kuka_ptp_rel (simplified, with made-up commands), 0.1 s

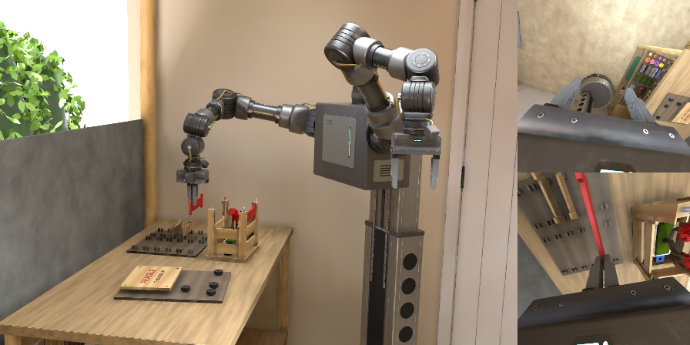R joints 105 35 -118 92 -70 11 -89, 562 -305 176, 1 0 -100, -82 57 0, 5. L joints 133 12 86 112 65 36 19, 280 610 383, -1 0 -100, 89 -46 -1, 80. Torso joints 778. Base. Camera 1182 1769 618, -39 -91 -15, -92 39 2

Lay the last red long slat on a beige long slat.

R: PTP_REL {A1 1.60, A2 -1.40, A3 0.35, A4 2.48, A5 -0.21, A6 0.86, A7 3.70}
R: GRIP(0.0)
L: PTP_REL {A1 0.13, A2 0.01, A3 -0.10, A4 -0.07, A5 0.03, A6 0.14, A7 -0.01}
SET_torso({t1 -1.0})
